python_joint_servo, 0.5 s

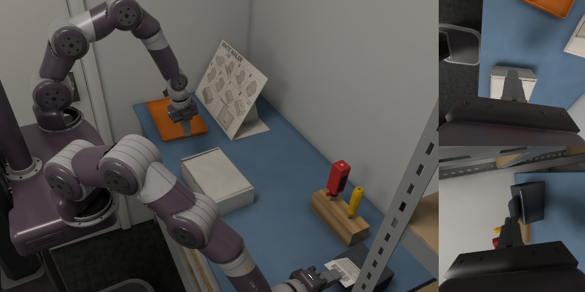R joints 50 65 50 33 -65 -60 -61, 565 -517 123, 97 6 -24, -24 -2 -97, 0. L joints -3 29 29 99 0 16 -86, 457 166 160, 12 -1 -99, 99 1 12, 0. Torso joints 860. Base. Camera 60 -840 956, 36 69 -63, 89 -46 1
right.servo_j([0.870, 1.141, 0.869, 0.579, -1.126, -1.040, -1.067])
right.gripper.move(0.000)
left.servo_j([-0.054, 0.508, 0.498, 1.734, 0.005, 0.275, -1.509])
left.gripper.move(0.000)
torso.move(0.860)
base.move(0.000, 0.000, 0.000)

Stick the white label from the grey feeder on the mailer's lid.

right.servo_j([0.898, 0.635, 1.243, 0.929, -1.055, -1.151, -1.278])
left.servo_j([-0.136, 0.821, 0.336, 1.360, 0.003, 0.635, -1.407])
